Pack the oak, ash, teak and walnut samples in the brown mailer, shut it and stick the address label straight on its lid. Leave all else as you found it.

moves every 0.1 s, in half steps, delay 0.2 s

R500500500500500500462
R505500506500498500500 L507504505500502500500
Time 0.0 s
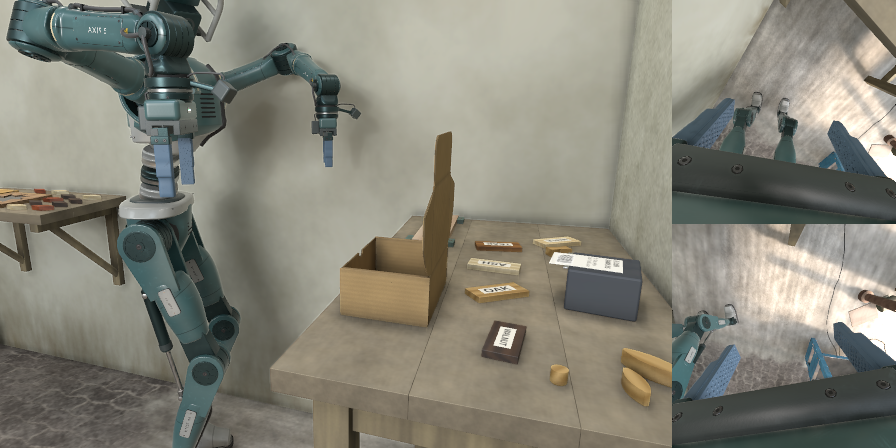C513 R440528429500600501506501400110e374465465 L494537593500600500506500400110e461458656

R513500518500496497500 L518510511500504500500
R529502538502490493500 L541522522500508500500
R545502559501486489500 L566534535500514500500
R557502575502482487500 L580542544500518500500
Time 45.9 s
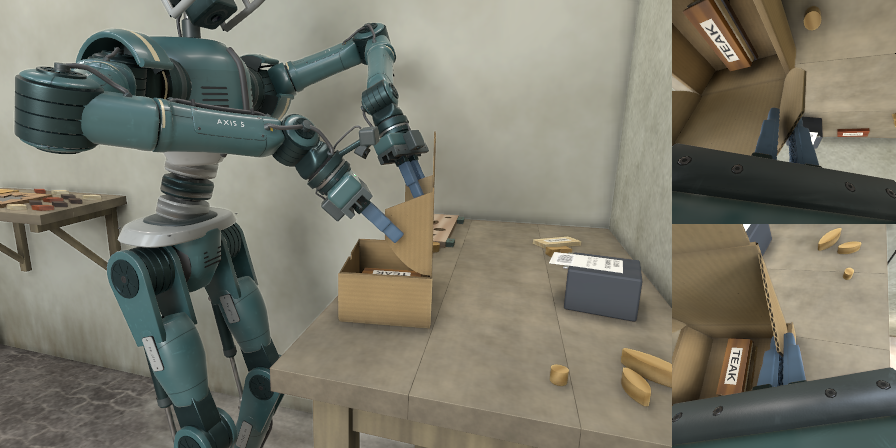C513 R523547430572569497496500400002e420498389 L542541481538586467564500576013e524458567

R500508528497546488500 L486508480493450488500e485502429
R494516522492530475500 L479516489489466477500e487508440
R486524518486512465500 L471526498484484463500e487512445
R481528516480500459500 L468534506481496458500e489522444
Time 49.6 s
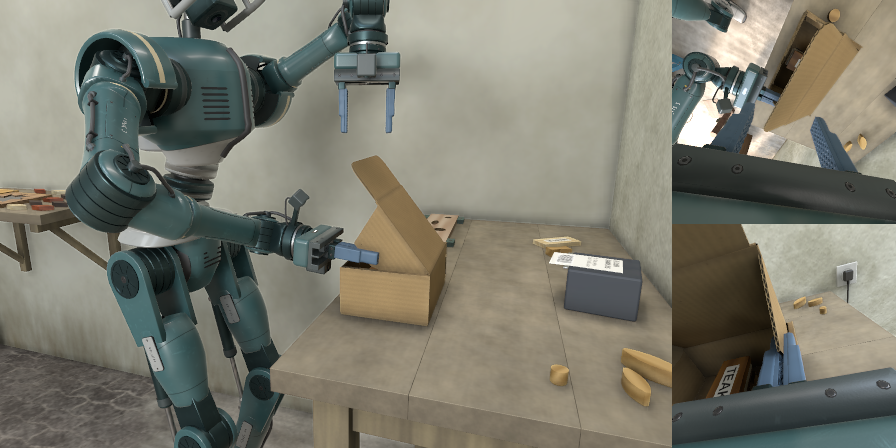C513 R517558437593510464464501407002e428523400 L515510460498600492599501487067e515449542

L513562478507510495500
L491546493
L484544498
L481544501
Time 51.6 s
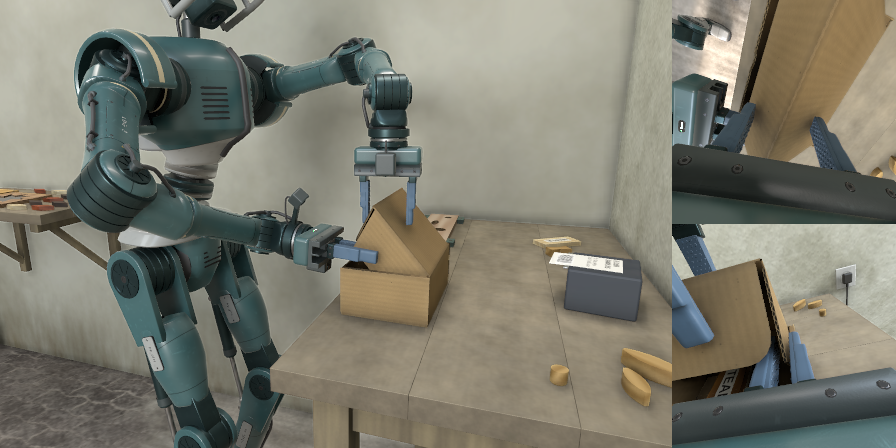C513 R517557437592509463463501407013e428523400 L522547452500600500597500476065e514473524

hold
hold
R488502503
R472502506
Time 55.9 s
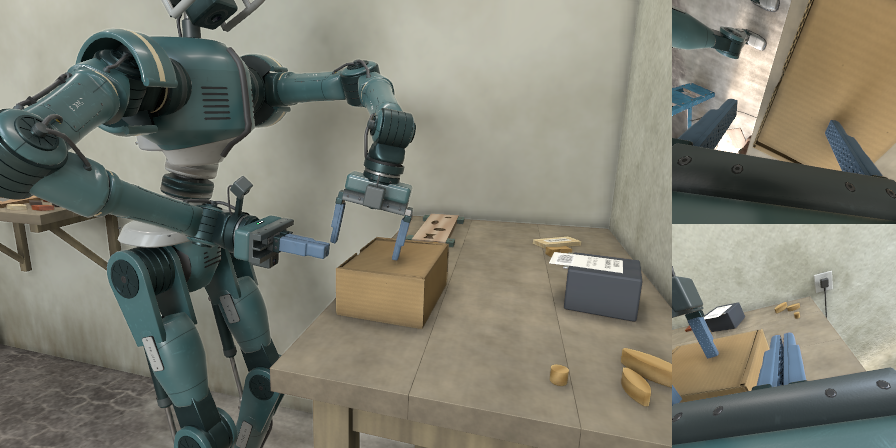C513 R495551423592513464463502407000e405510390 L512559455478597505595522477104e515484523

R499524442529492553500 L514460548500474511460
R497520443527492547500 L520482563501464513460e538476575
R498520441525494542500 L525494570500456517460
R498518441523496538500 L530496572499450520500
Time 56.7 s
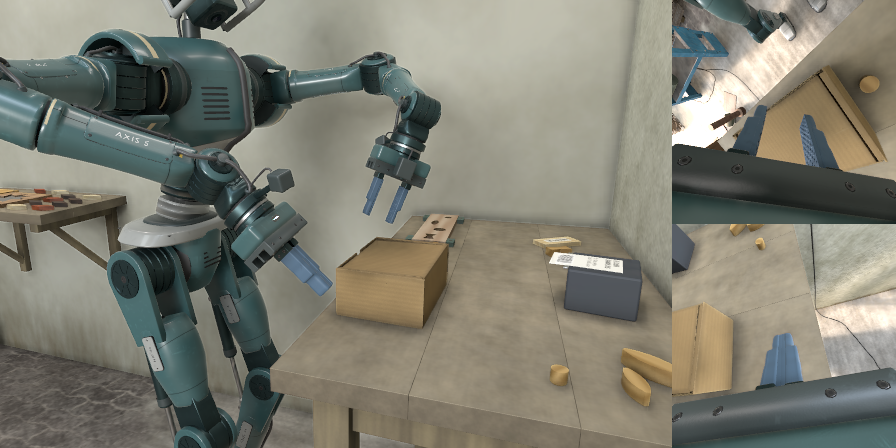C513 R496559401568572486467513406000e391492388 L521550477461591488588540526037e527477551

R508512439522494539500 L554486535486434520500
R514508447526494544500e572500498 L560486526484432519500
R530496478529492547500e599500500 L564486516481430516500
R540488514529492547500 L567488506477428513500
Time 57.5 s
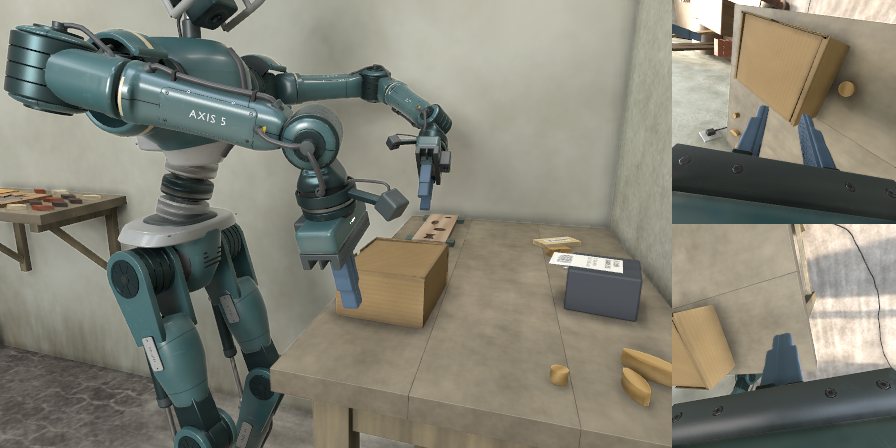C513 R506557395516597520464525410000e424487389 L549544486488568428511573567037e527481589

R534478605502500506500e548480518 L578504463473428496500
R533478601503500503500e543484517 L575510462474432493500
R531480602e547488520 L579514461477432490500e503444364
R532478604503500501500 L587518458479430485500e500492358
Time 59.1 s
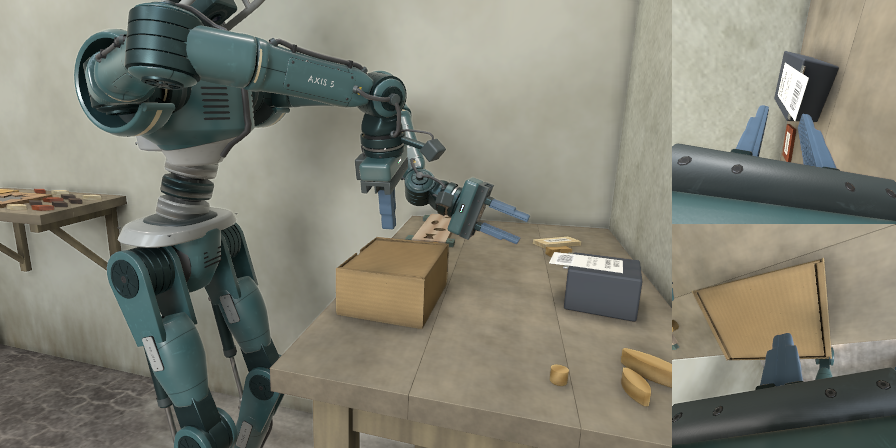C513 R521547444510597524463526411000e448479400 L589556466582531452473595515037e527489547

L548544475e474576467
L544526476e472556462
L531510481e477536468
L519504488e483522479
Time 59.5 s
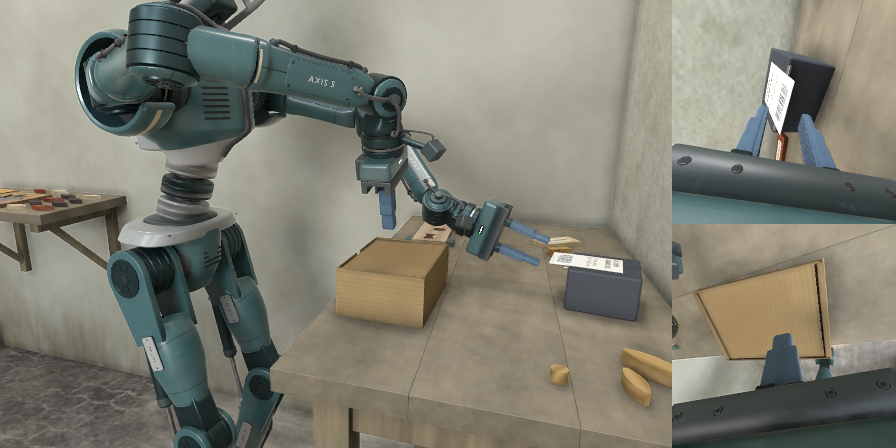C513 R521547444510597524463526411000e448480400 L600565461582531452474595516037e522507541

L510500494e492512490
L503500497
hold
hold
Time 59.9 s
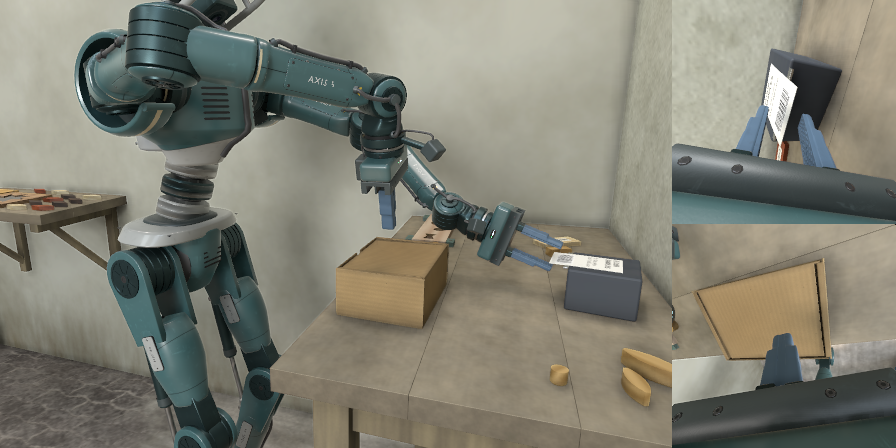C513 R521547444510597524463526411000e448480400 L602566459582531452474595516037e519510538

hold
L500500500500500500464
hold
hold
hold
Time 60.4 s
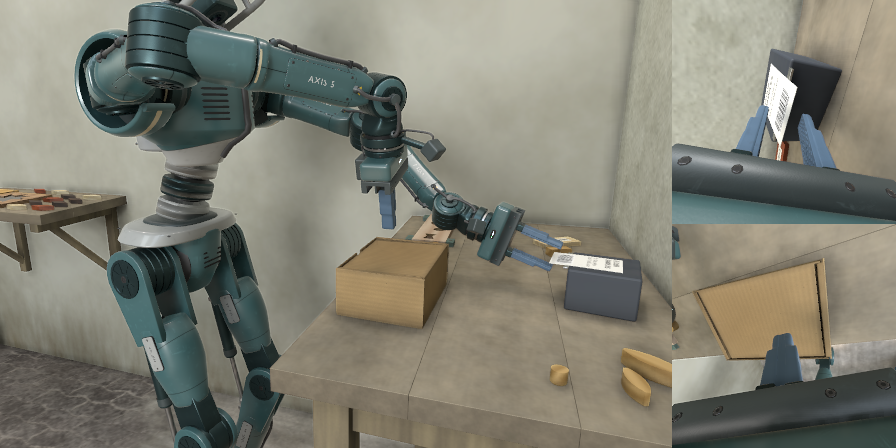C513 R521547444510597524463526411000e448480400 L602566459582531452474595516034e519510538

hold
hold
hold
hold
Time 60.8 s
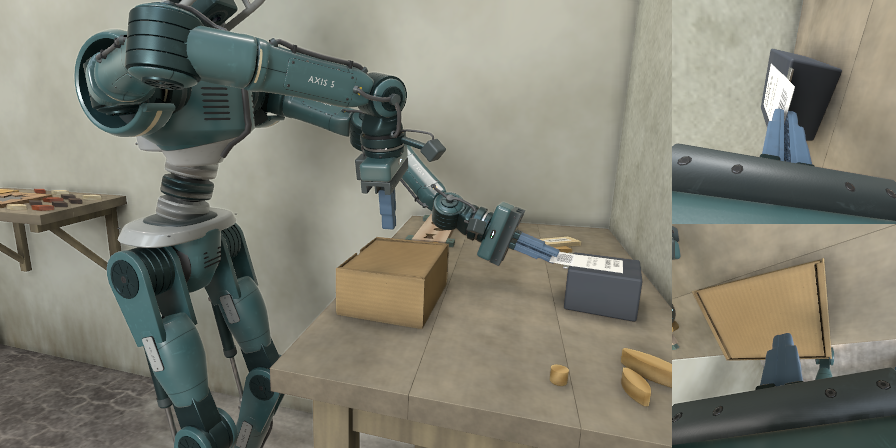C513 R521547444510597524463526411000e448480400 L602566459582530452474595515003e519510538

hold
hold
L498504501
L495494504
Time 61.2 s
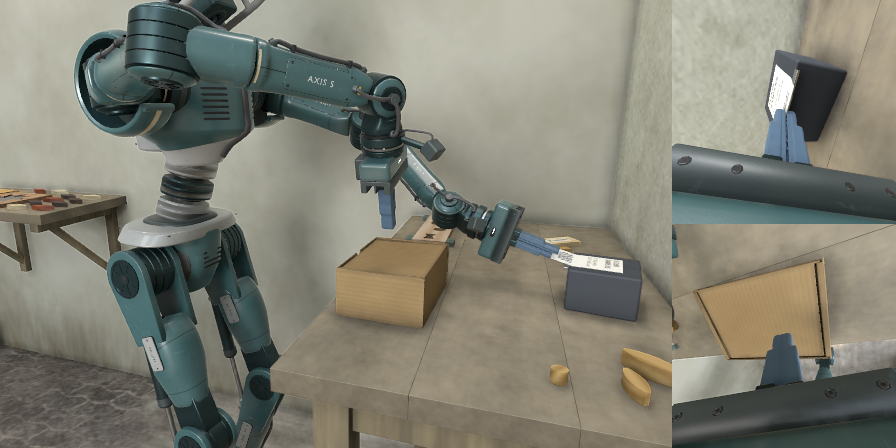C513 R521547444510597524463526411000e448480400 L602564459583529452475596515000e520510538

L486474508
L475450514
R498498501 L466436518500504500500
L456438515500514500500e528432562
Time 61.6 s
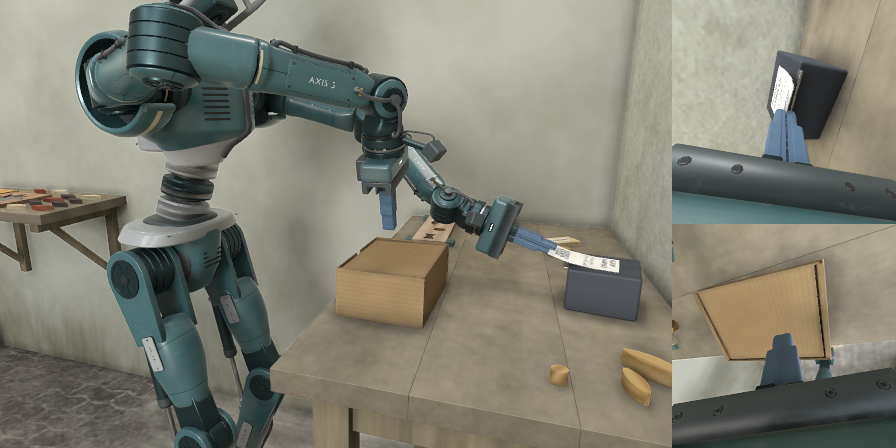C513 R521547444510597524463526411000e448480400 L600559461582530452474595515000e524503544

L435438508497530499500
L411440503497548497500
L391452495496564495500
L384462489494572496500
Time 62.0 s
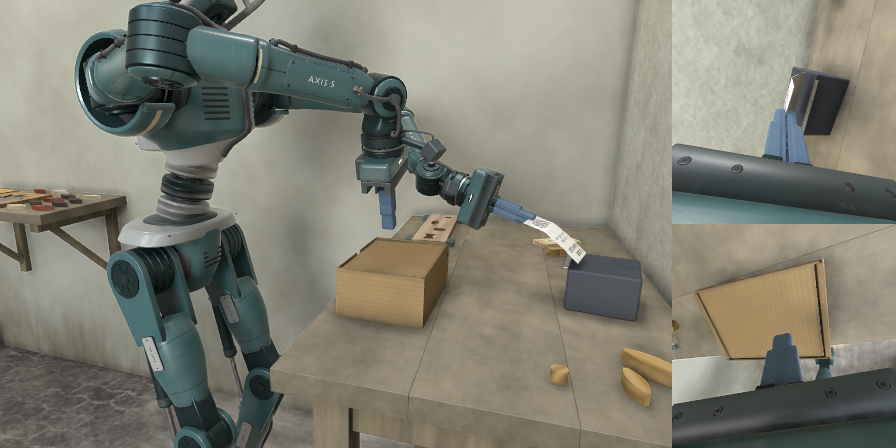C513 R521547444510597524463526411000e448479400 L589548463574529440477596518000e528493554

L398480492495564498500
L423492496495550498500
L434498496495542498500
L439500498497538499500
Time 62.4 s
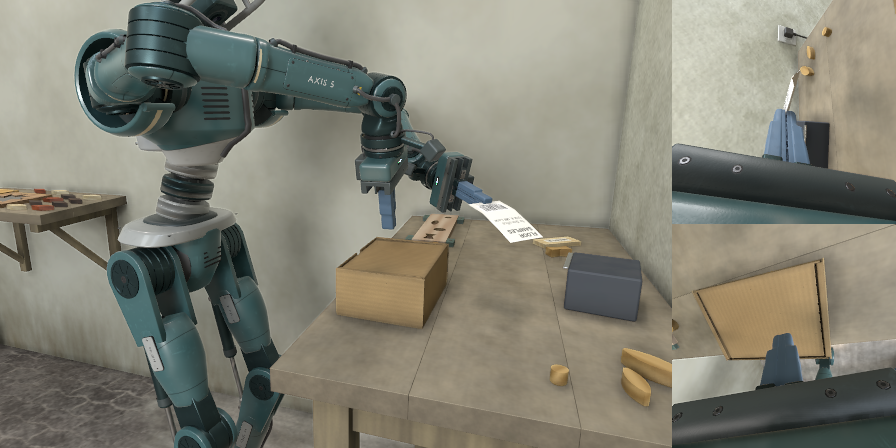C513 R521547444510597524463526411000e448480400 L565541461537524410490597522000e528497577

L446502504497534499500
L449506507497534499500
L452508510497532499500
L445506508496536500500
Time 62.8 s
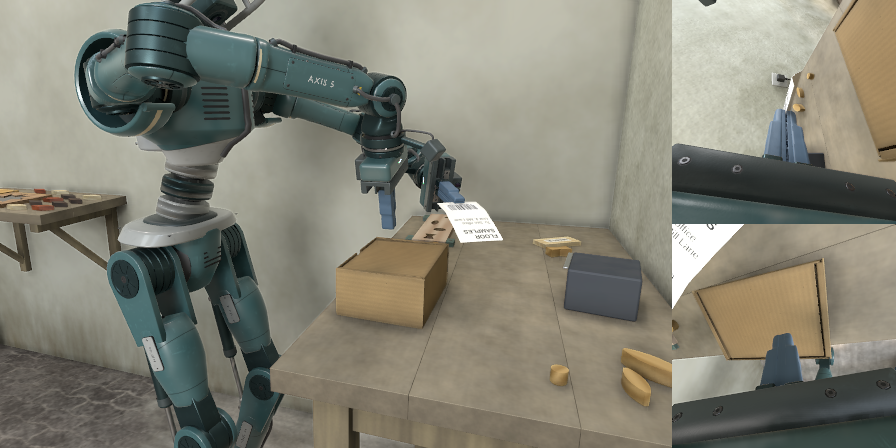C513 R521547444510597524463526411000e448479400 L554541461516523404496597523000e524512583

L422512515494550500500
L406518524494562500500
L418516528494554500500
L446510521494538502500
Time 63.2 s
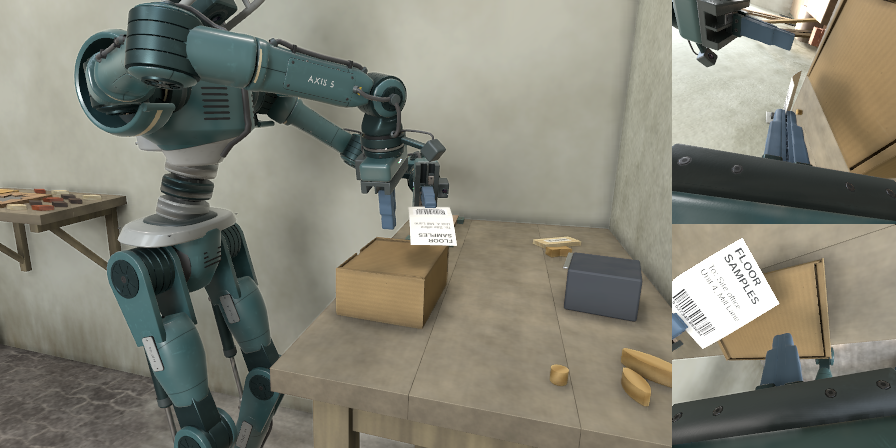C513 R521547444510597524463526411000e448479400 L538544465479519404504598519000e515529584

L474506510
L492502501500506500500
hold
hold
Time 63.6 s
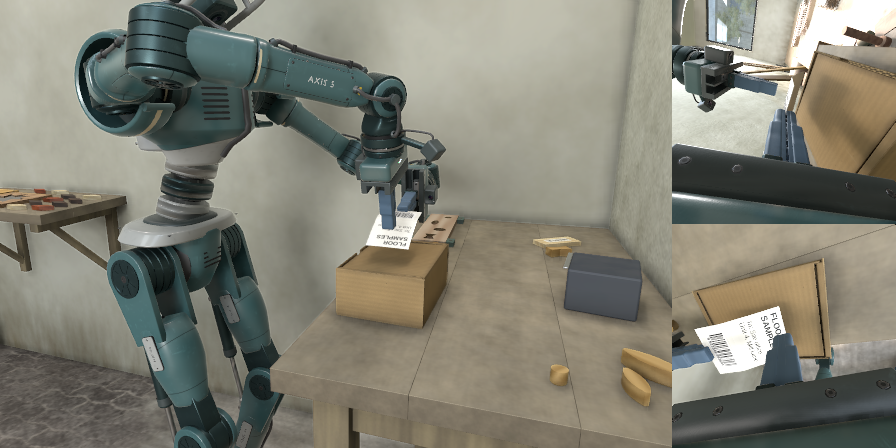C513 R521547444510597524463526411000e448479400 L531546468463517409506599516000e514531583

hold
L500502500
L503514501
R501502502 L503530503
R502514506 L503546503
R504530511 L501552504
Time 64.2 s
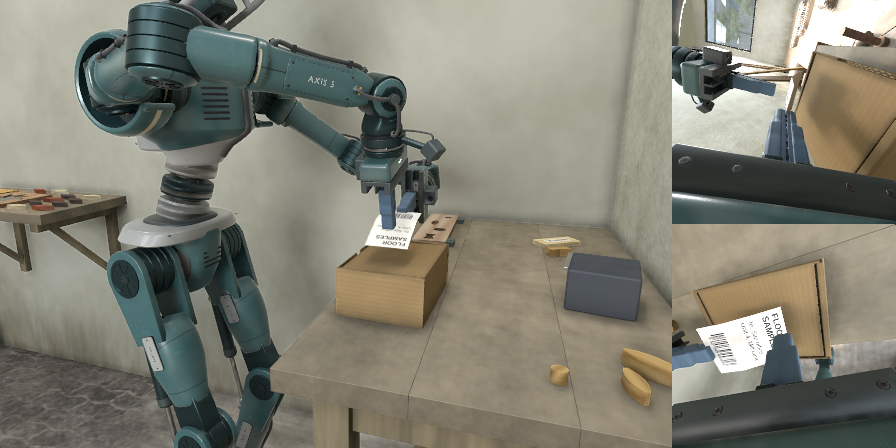C513 R521547444510597524463526411000e448480400 L531548468463517409507599516000e513532582

R509548518 L501546502
R511558523 L503534501
R508556520 L500518500
R506546515
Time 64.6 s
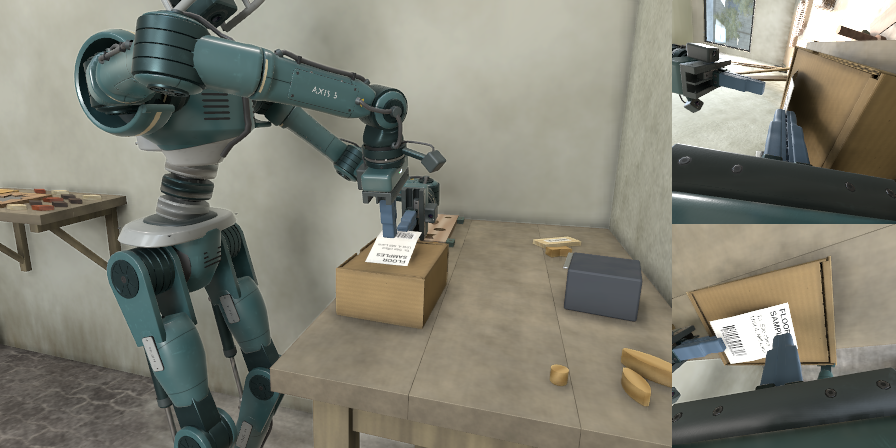C513 R522554447509597524463526411000e452484403 L531557469463517409506599516000e511536580

R503532507
R501520504
R500510500
hold
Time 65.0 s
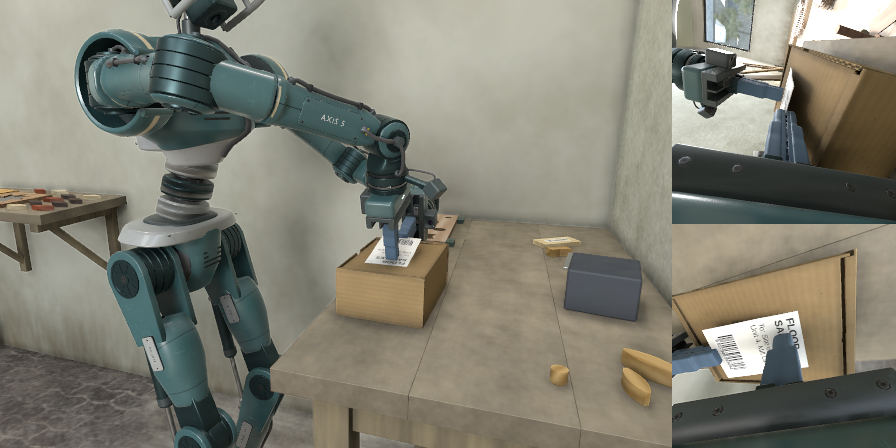C513 R523562450510597524463526411000e454488404 L531559469463517409506599516000e511536580

hold
L502498499500500500513
L502494499
L502494499
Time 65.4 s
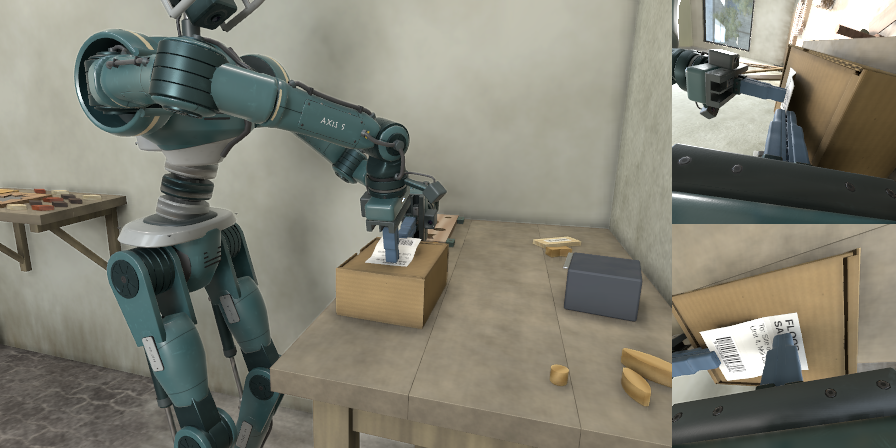C513 R523563450510597524463526411000e454488404 L531559469463517409507599516000e511536580

L501494504
R500506500 L508496520
R499508498 L519494542
L528488566
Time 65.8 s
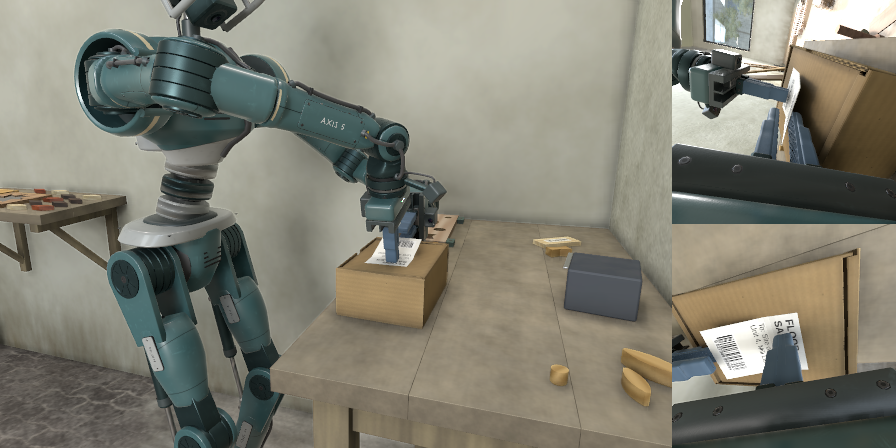C513 R523563450510597524463526411000e454488404 L531558469463517409507599516013e511535580

R499508498 L536476581500500500532
L538456586
L535440583
L527442564
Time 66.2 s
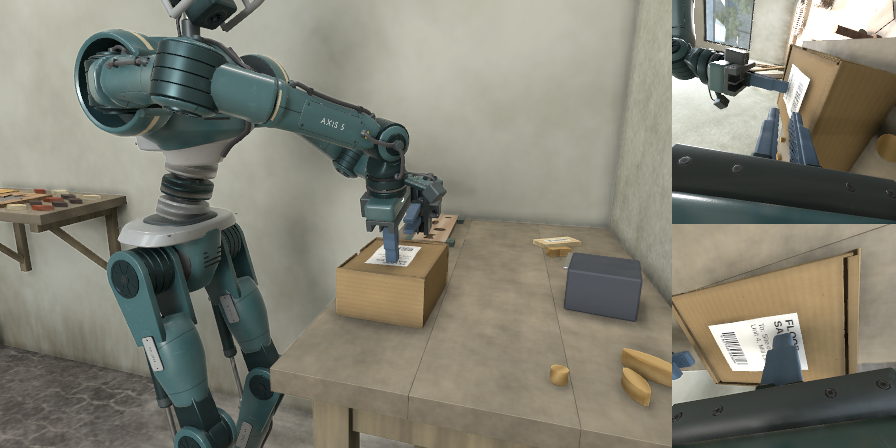C513 R523563450510597524463526411000e454488404 L537553484463517409507598516020e511531593

L519458544
R499502498 L510478520501502502500
R500494500 L504492505
R504490511e508486505
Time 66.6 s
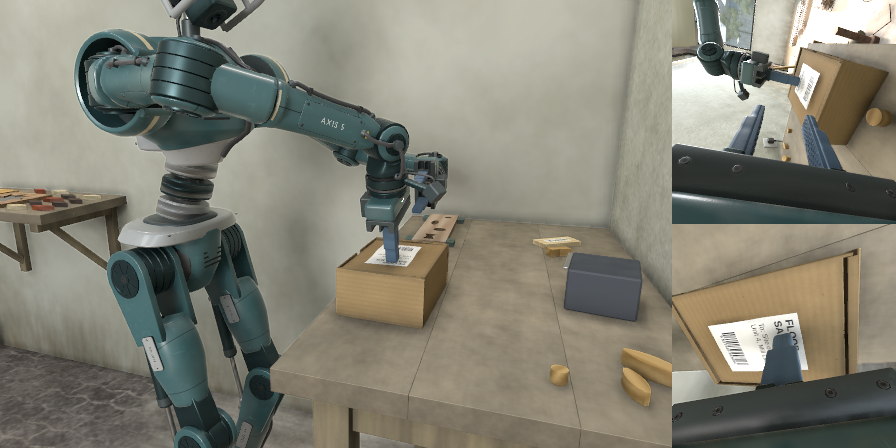C513 R523563450510597524463526411000e454488404 L542543496463517409507598516045e511525600

R510490526
R515498537
R516506537
R511512523
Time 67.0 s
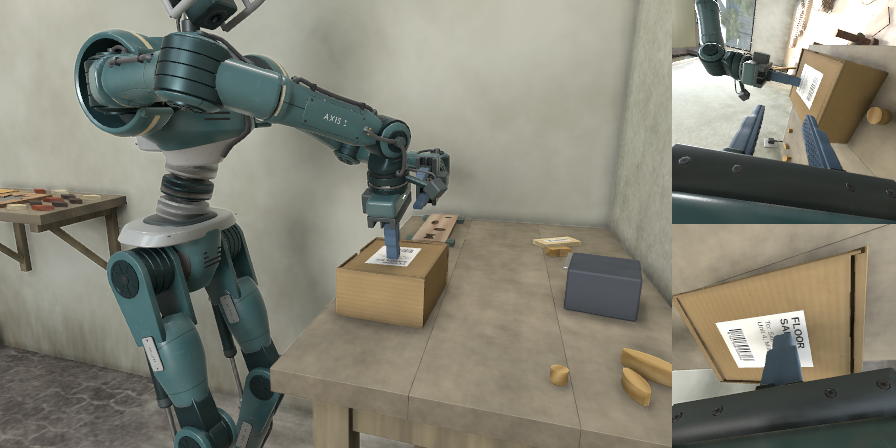C513 R525562453510597524463526411000e457487407 L543542496462517409506598516045e512525600

R504512509
R501508502
hold
R501500502
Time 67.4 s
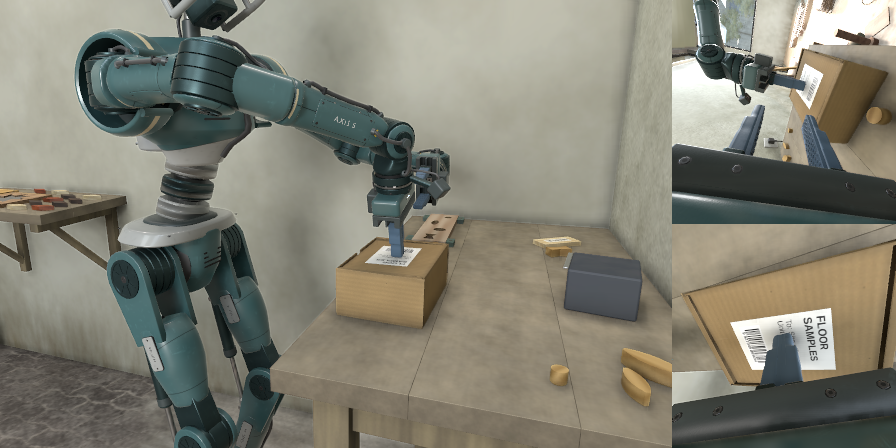C513 R527563457510597524463526411000e459488409 L542542496462517409506598516045e512525600

R502494506
R507490517
R511492528
R515498537
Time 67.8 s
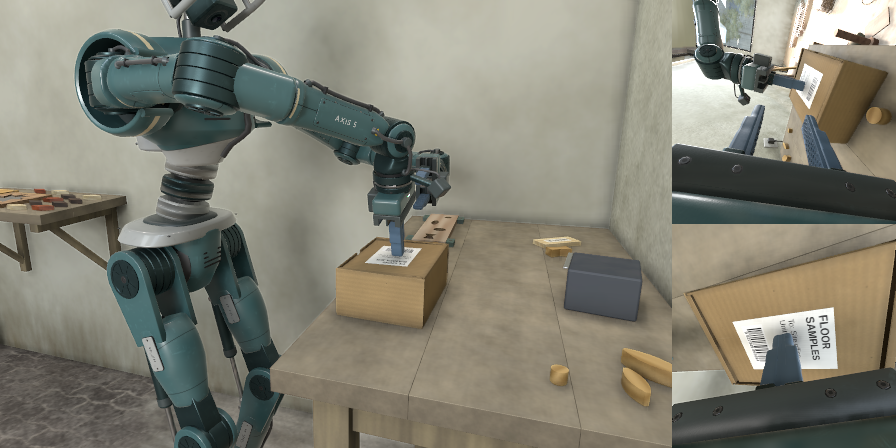C513 R527563458509597524463526411000e459488409 L543543496462517409506598516045e511525600

R515506539
R511512528
R504514511
R503510501
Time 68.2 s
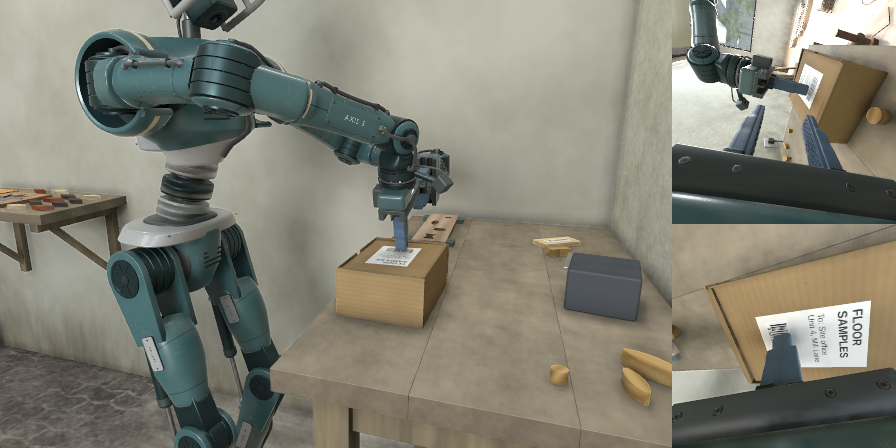C513 R530563466509597524463526411000e464489414 L543542496462517409506598516045e512525600

hold
hold
hold
hold
L503502501
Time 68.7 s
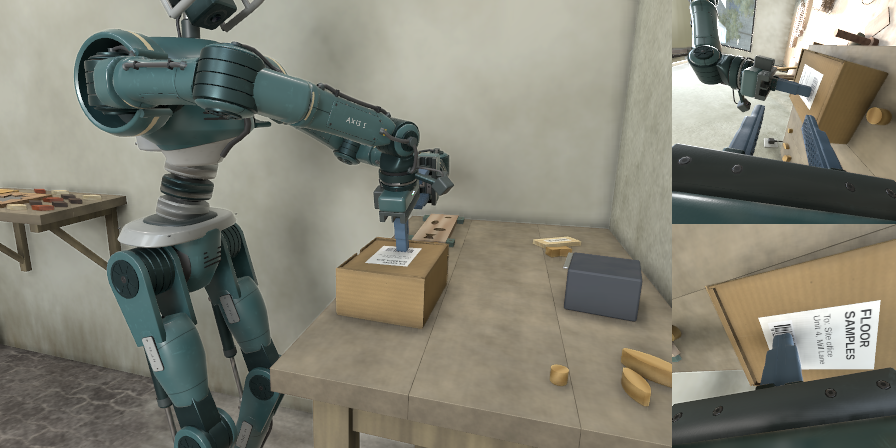C513 R530563466510597524463526411000e464489414 L542542496462517409506598516045e511525600

L504502500
hold
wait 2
R499492496
R496476489500500500540e491480488
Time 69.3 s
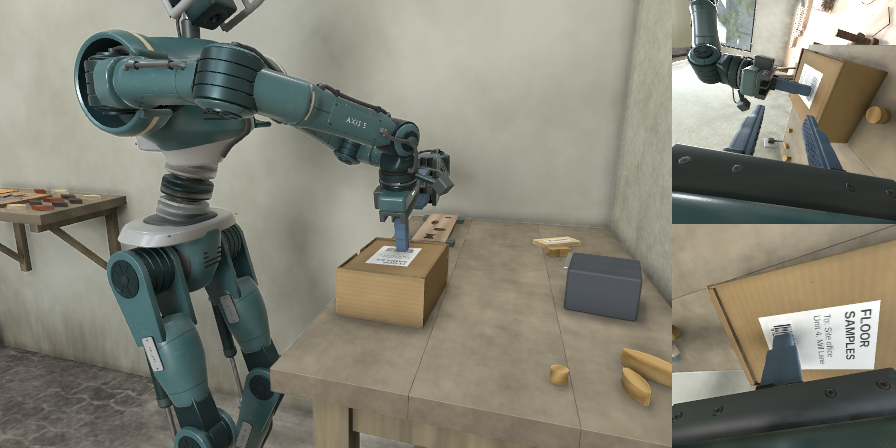C513 R530563466510597524463526411000e464489414 L543542497462517409506598516045e512525600

R487454466502500499540e474468472
R476442443500500500540
R465438417500500500534
R458442405
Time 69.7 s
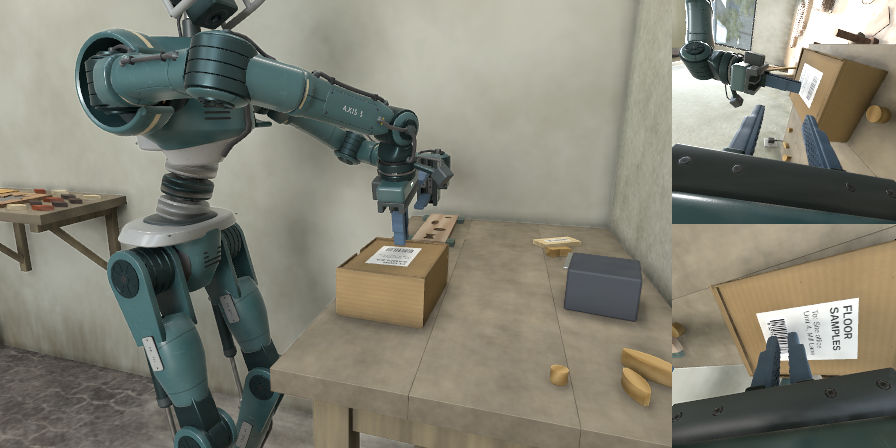C513 R528557462510597524463526411016e462485412 L543542497462517409506598516045e512525600

R458448403e431474450
R462454414
R472464434
R483476455
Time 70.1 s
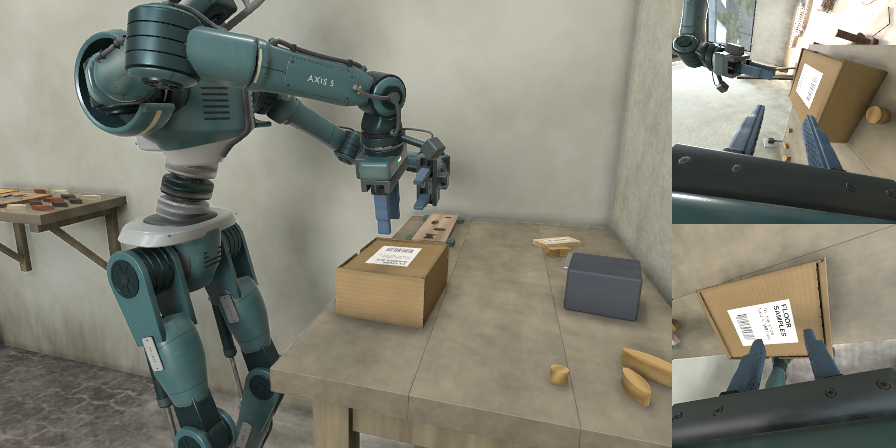C513 R520545442510597524463526411045e448480400 L543543496462517409506598516045e512525600

R491490478
hold
hold
hold
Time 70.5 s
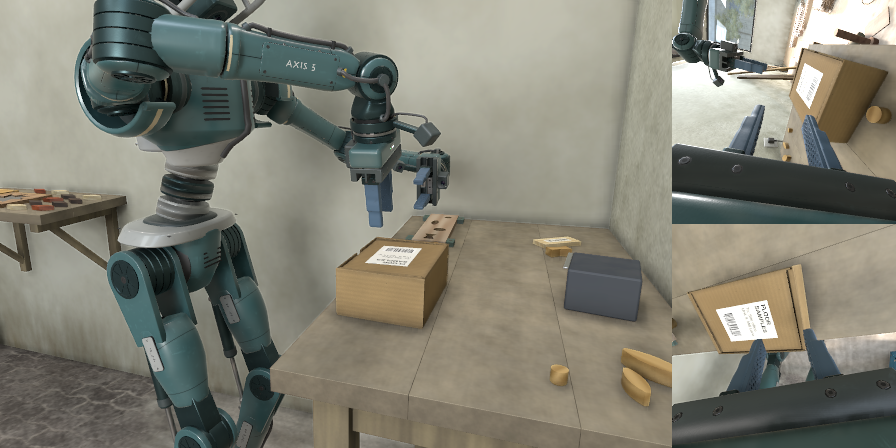C513 R517541434510597524463526411045e441478396 L543542496462517409506598516045e512526600

hold
hold
hold
hold
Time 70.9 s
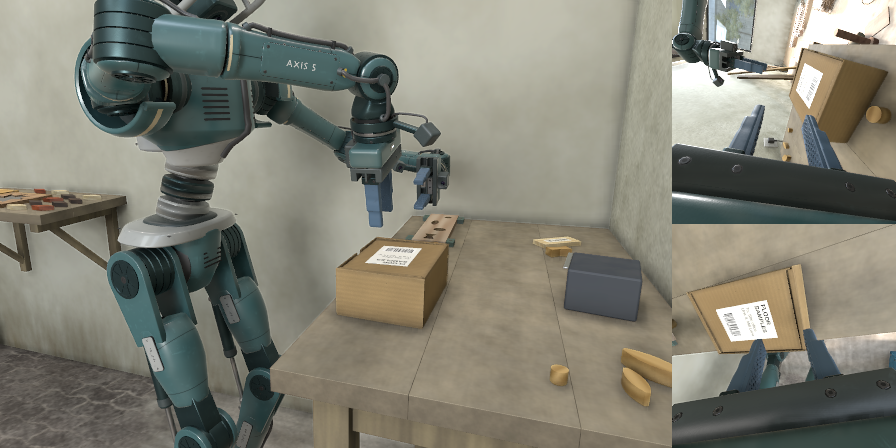C513 R517541434510597524463526411045e441478396 L543543496462517409506598516045e512526600

hold
hold
hold
hold
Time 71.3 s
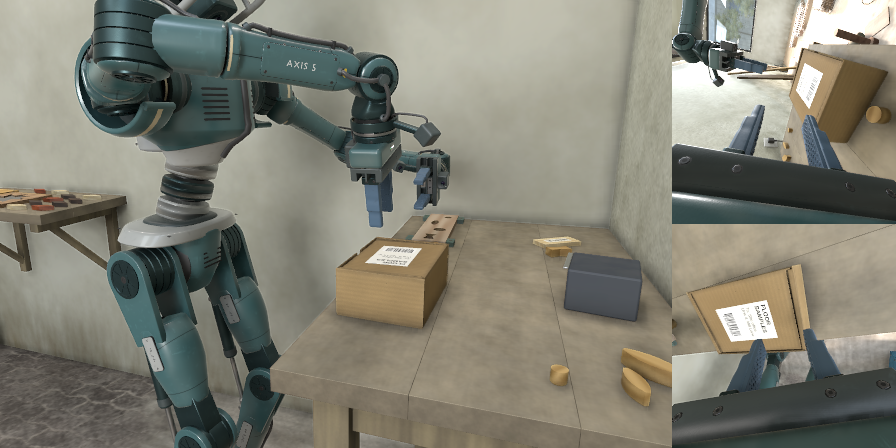C513 R517541434510597524463526411045e441478396 L543543496462517409506598516045e512526600

done
